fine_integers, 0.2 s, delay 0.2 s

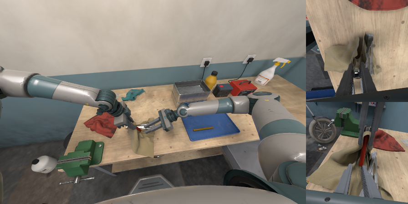R 442 -14 970, -5 84 -55, 100 6 -1, 26. L 451 61 1019, 1 -31 -95, 100 5 -1, 19. Base. Head -8 48. Camera 134 -12 1576, 66 -9 -75, -14 -99 0
44198,-1367,97038,-15643,-16589,-8404,2618,45107,6147,101944,19931,21032,-3245,1875,0,0,0,-1401,8391

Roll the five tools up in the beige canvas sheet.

45364,-659,97146,-14359,-15232,-9695,3118,45096,6170,102006,19931,21043,-3252,1490,-6,1,0,-1399,8391
